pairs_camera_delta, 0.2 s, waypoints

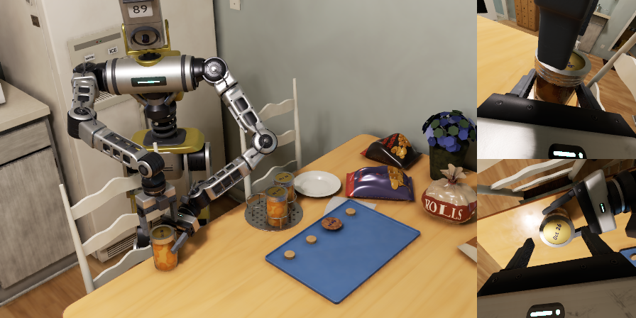R -237 197 1677, 6 87 50, 76 -36 54, 92. L -232 267 1716, -49 66 -57, -85 -22 48, 74. Base. Camera 1148, -6 -87 -50

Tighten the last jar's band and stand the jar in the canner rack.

R: position x=+2 y=+22 z=+13 rotation rx=-0.2 ry=-3.5 rz=-2.0 grip=-1 | L: position x=+0 y=-1 z=+0 rotation rx=+0.0 ry=-0.5 rz=-0.6 grip=-10
